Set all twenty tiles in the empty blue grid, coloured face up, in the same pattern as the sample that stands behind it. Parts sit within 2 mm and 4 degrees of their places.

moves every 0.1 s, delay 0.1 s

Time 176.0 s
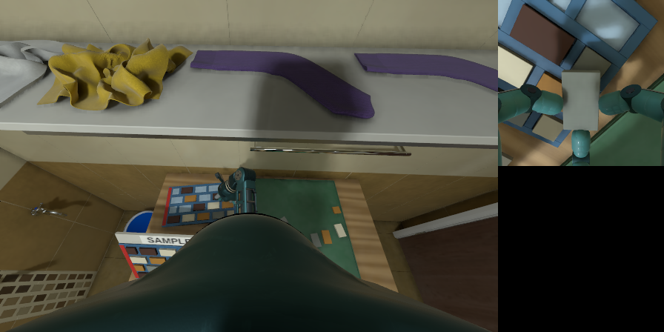C557 R477696330498600504598501520035t500472637i524514636m481511635e501646265 E500557

R460499515499480501500i491489493
R462499512499481500500i491489493
R463500510499481500500i491489493m501500500
R463500505499481501500i491489493
R464499500499481501500i491489493
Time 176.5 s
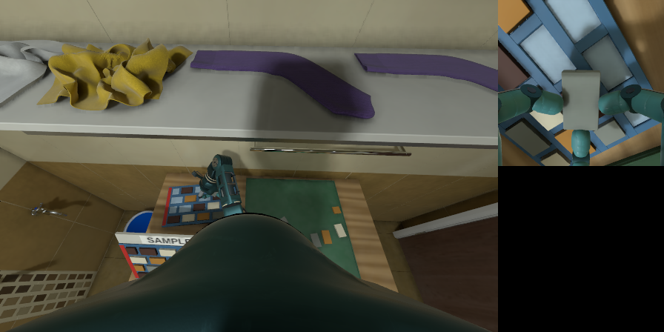C557 R456696337498600502585501553035t500472637i524514636m481511636e491639282 E500557

R464500493500481501500i491489493
R464501487500481501500t500508495i492491494m500501500
R464503480499481501500t500506496i494492495m499501500
R464504475499481501500i493492495
R467505473499483501500t500507495i492491494
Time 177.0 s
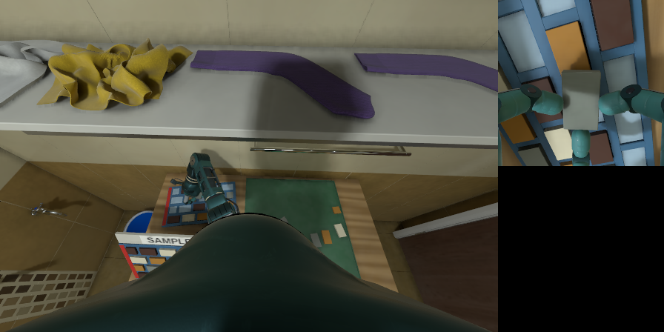C557 R437696332496600499561503579036t500472636i524514636m480512636e480634288 E500557

R473504474499486501500t500505498i495495497m502499498
R481503481499490501500i495495497
R488502488499494501500i494495497
R494501494t500505497i494494496m500500499
R499500498500499501500t500506496i493493495m501499499
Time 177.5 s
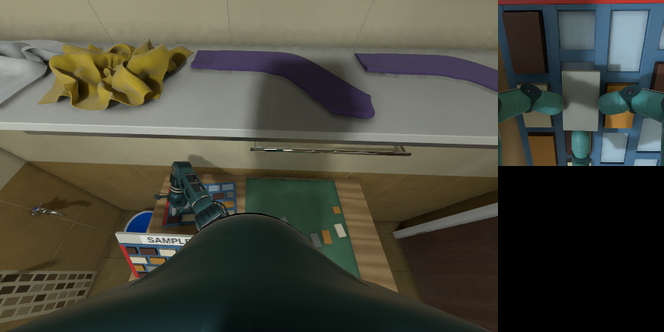C557 R424699320496600497541505591035t500472637i524514636m480511635e473632286 E500557

R501500500t500507496i492492495m502499499
Ri492492495
R500501500500501499500i492492495
R500504500500501496500i492492494
R501508500500500493500i492492494
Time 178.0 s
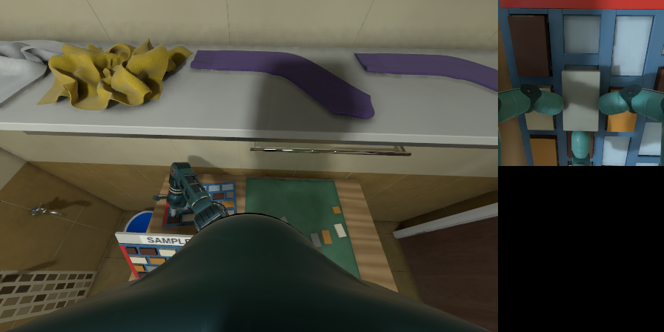C557 R423699320496600497540505591035t500472636i524514636m481511634e473633286 E500557

R501509500500500495500i492492494
R500508500i492492494
R501507500t500508496i492492494m502499499
R501505500500500500500i492492494
R500503500i492492494
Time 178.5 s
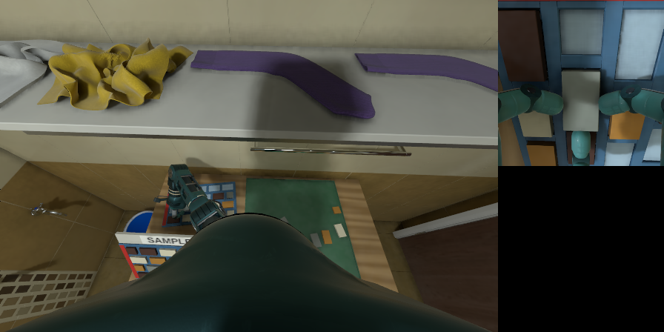C557 R424703320502600497541502591035t500472636i524514636m481511634e470630287 E500557

R500502500t500507496i492492495
Ri492492495m501499500
Ri492492494
Ri492492494
Ri492492494
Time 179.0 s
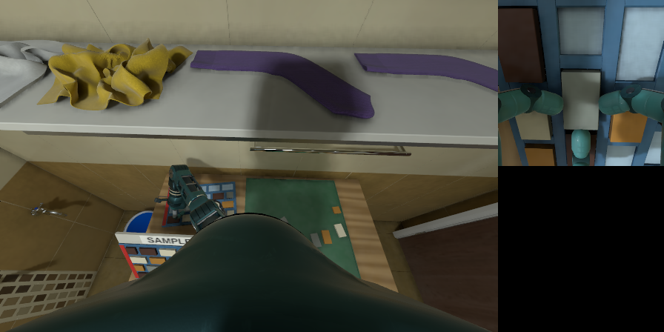C557 R424704320502600497541502591035t500472636i524514636m481511635e470630288 E500557

Ri492492494
R499500499i492492494
R498500499i492492494
Ri492492494
Ri492492494
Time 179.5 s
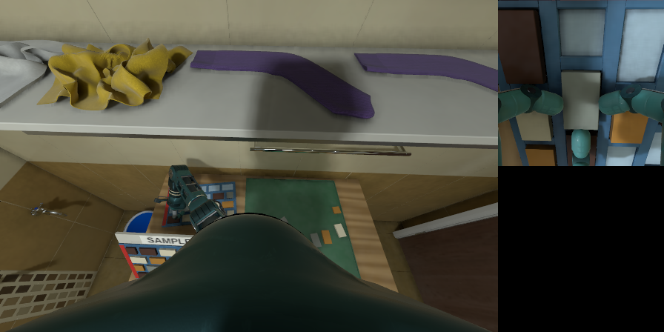C557 R424704319502600497541502591035t500472636i524514636m481511635e470630288 E500557

Rt500508496i491491494m503498499
Rt500509495i490490493m504498498
Rt500507496i492492494
Rt500502499i497497499m501499500
Rt500499500i501500500m499500500
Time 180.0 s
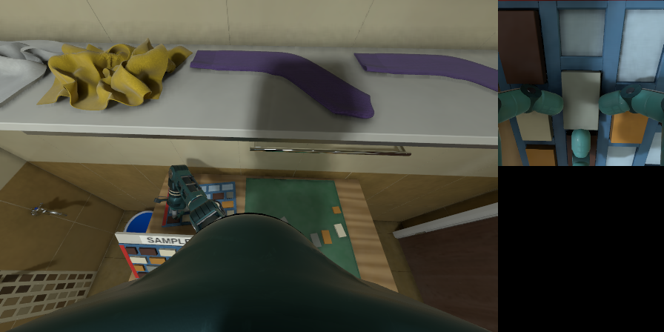C557 R424704319502600497541502591035t500472636i524514636m481511635e469630288 E500557

Rt500498500i501501500m498501500
Rt500497500i502501500m498501500
Rt500498500i502501500m498501500
Ri501500500m497502500
Rt500501500m497502501
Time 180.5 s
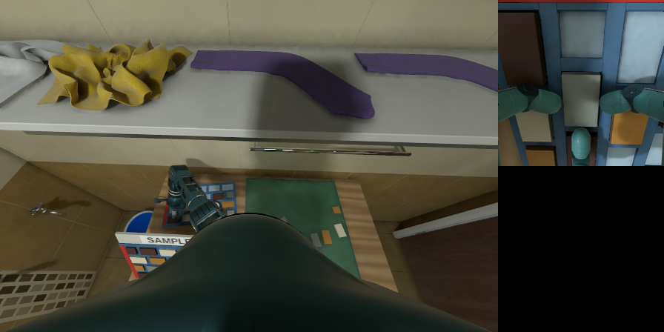C557 R424704319502600497541502591039t500470636i525515637m479512635e470630288 E500557

Rm497502501
R500496500
R501491501t500498500i502501500m497502500
R504486505501500500500m497502500
R508483510503499500500
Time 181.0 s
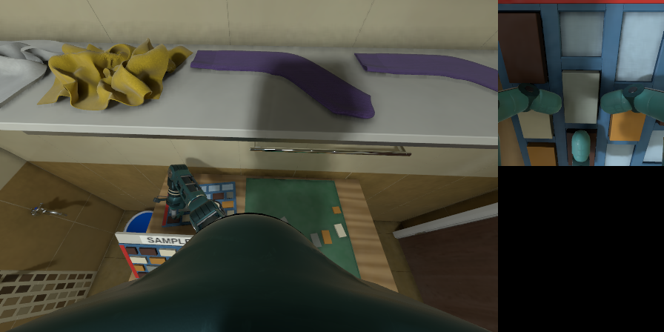C557 R424702320502600497541502591043t500470636i526515637m475515636e470630287 E500557

R516483519505498501500
R523486529508498502500
R529490537511497503500
R533493541513496503500
R537495541514495502500
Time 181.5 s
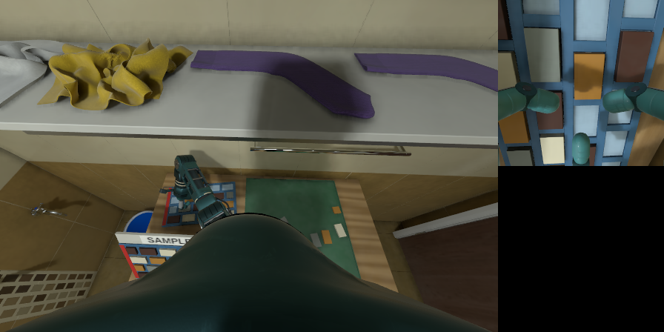C557 R433695332498600509538492592047t500469636i527516637m472516636e476633288 E500557

R538495539515494502500
R540495534516492502500
R542495528516491501500
R542495518516490499500
R540495508516489498500
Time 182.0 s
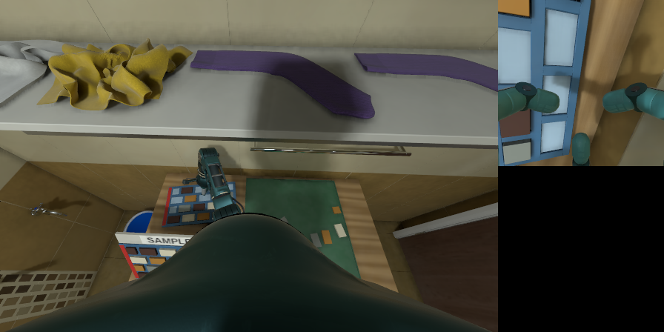C557 R453692352491593534527469591047t500469636i527516637m472516636e487636287 E500557

R538496497515488496500
R536496490513487495500
R536497483511486493500
R536498479510485492500
R536499476508485491500
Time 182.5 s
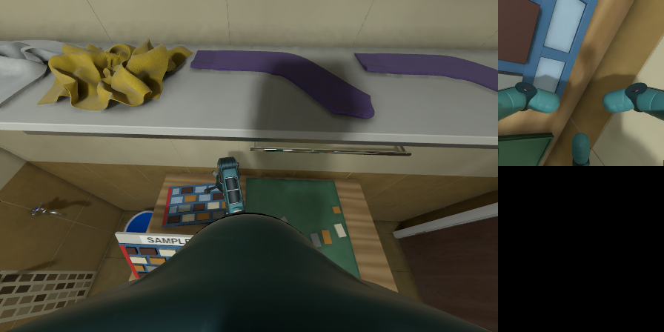C557 R474689351486583554503446584047t500469636i527516637m472516636e497644272 E500557

R537499475506485490500
R538500476505485488500
R539501478503485488500
R539501480500485488500
R539501481499486487500
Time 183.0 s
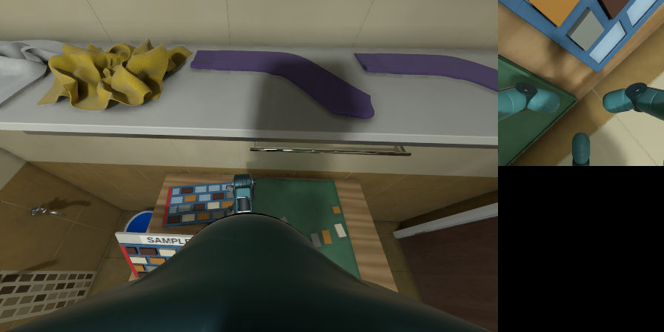C557 R494689339484579559470439574047t500469636i527516637m472516636e502647254 E500557

R539502481498486487500
R539503481496485488500
R537503480495485488500
R536503479494486488500
R535503477493486489500
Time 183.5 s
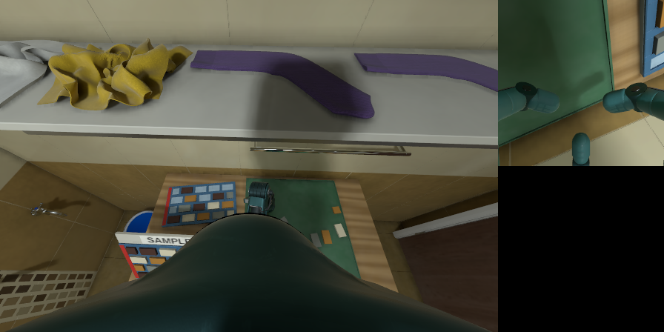C557 R515690328486585550439453563047t500469636i527516637m472516636e502647247 E500557

R533503474493485490500
R532503471493485490500
R531503469493485490500
R529503467492485491500
R528503464491484491500
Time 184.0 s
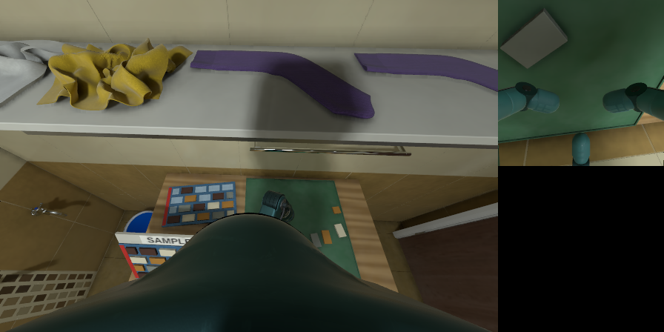C557 R533691313490593536416473548047t500469636i527516637m472516636e500647241 E500557

R527504462491484492500
R527504460491484493500
R526504459492484493500
R525505457491484493500
R525506456491484494500
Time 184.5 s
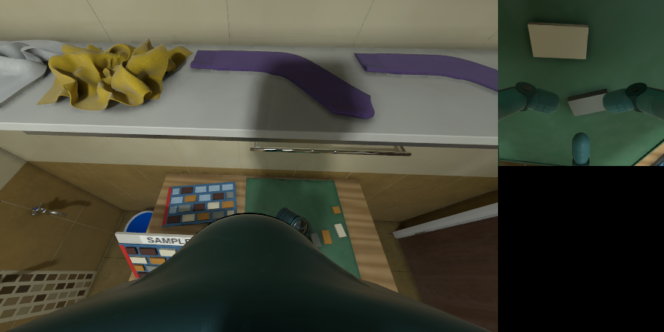C557 R548693292494598519403490523047t500469636i527516637m472516636e492646235 E500557

R525507456491484495500
R521507460491486496500
R518506467493488497500
R513505476495491498500
R508503485496494498500
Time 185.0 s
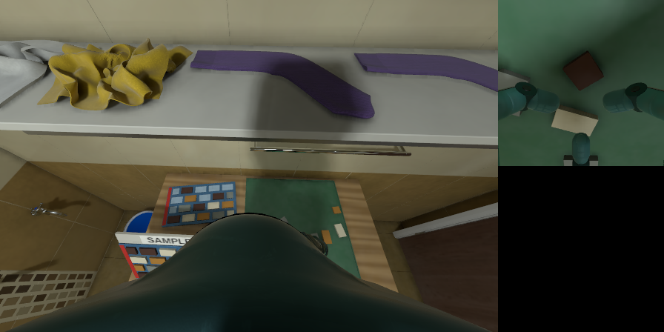C557 R559696272499600504400499499047t500469636i527516637m472516636e484645238 E500557

R504502493
hold
R500500500
hold
R500501500
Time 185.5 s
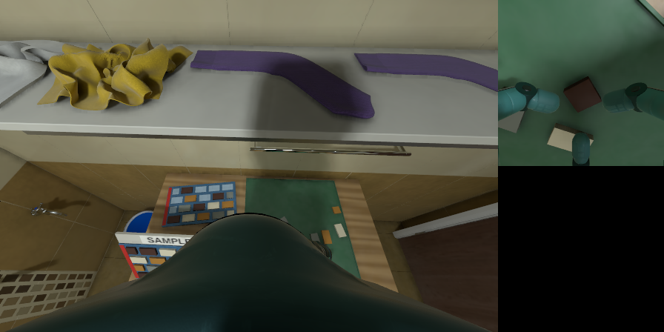C557 R562698266500600500400500492047t500469636i527516637m472516636e483645240 E500557

R500508500
R500515500
R500516500
R500513500
R500510500501500500500
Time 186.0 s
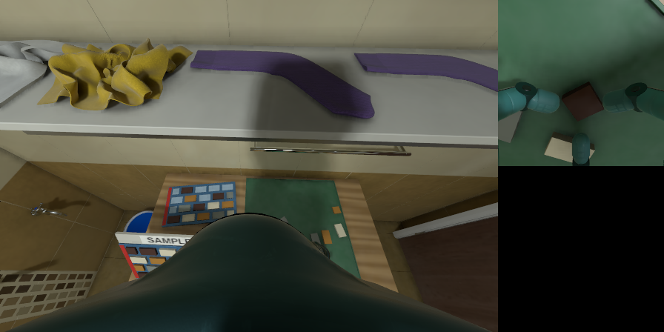C557 R562703266500600500400500492047t500469636i527516637m472516636e483645239 E500557

R500507500
hold
hold
Rt500502500i497499500m502499500
Rt500504500i496497500m504498500
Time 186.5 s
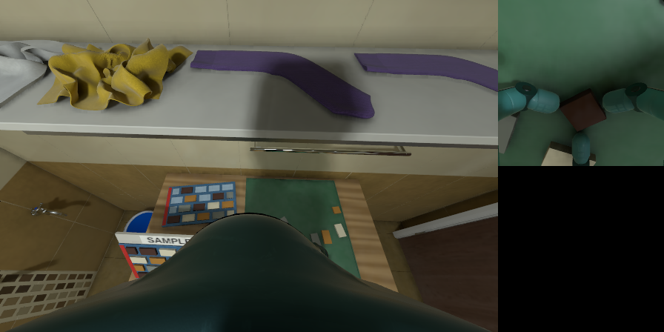C557 R562706266500600501400500492047t500469636i527516637m472516636e483645240 E500557

hold
Rt500505500i496497500m504498500
Rt500504500i496498500m504498500
Rt500499500m504498500
Rt500502498i496498497m504498497
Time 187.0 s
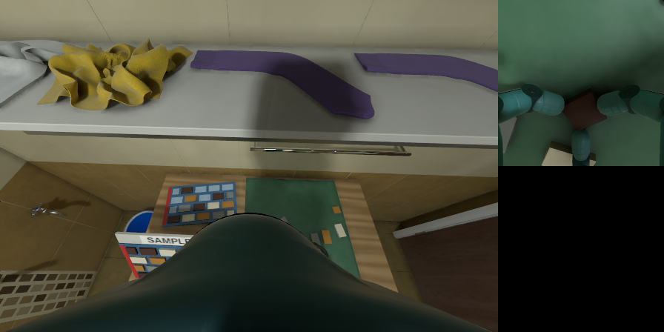C557 R562706266500600501400500492037t500473637i523513637m476514637e483645240 E500557

Rt500505497i492495495m508495495
R500501500t500506497
Ri493496496
hold
Rt500507497i492495496m509495495
